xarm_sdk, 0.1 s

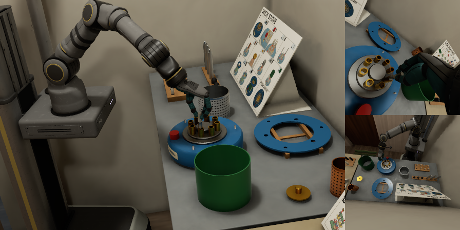R 563 -267 145, 0 0 -100, 99 -17 0, 4, tips 13 30 104, 20 45 105, 5 48 105. Base. Camera 693 -1377 734, -16 87 -46, 99 13 -10
arm.set_servo_cartesian([563.2, -267.2, 145.1, -180.0, -0.2, 80.1])
arm.set_gripper_position(37)
arm.move_thumb(12.8, 30.3, 103.9)
arm.move_index(20.1, 45.3, 105.2)
arm.move_middle(5.0, 47.6, 105.2)
base.move(0.0, 0.0, 0.0)

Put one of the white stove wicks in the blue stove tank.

arm.set_servo_cartesian([563.1, -268.0, 138.8, -180.0, -0.2, 80.1])
arm.set_gripper_position(0)
arm.move_thumb(12.8, 39.3, 100.9)
arm.move_index(18.7, 41.0, 103.5)
arm.move_middle(4.9, 41.6, 102.2)
base.move(-0.1, 0.2, 0.0)
